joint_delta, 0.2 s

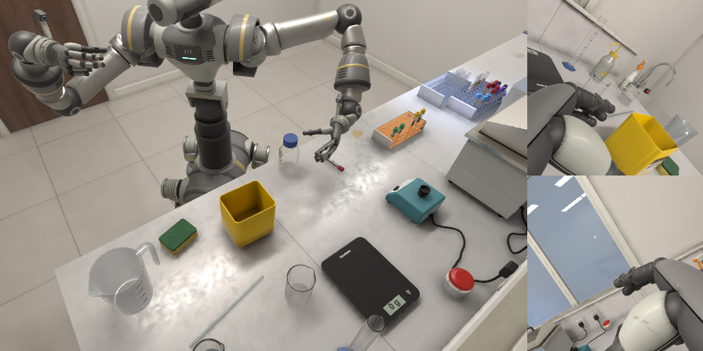R joints 65 37 -9 113 -70 66 -122, 482 -97 458, -41 90 -17, 88 44 21, 81, tips 13 -11 103, 20 89 104, 5 90 105, -9 33 56, -18 33 50. L joints 65 118 -97 114 41 44 120, 385 435 176, 43 -89 -15, -90 -43 2, 81, tips 13 10 103, 18 -89 104, 3 -90 105, -11 -90 102, -24 -88 86. Torso joints 248. Camera 1164 399 857, -67 -9 -74, -16 99 2

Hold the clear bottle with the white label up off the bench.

R502500500501500500501500t500500500i500500500m500500500r500500500l500500500 L505478405444488614458500
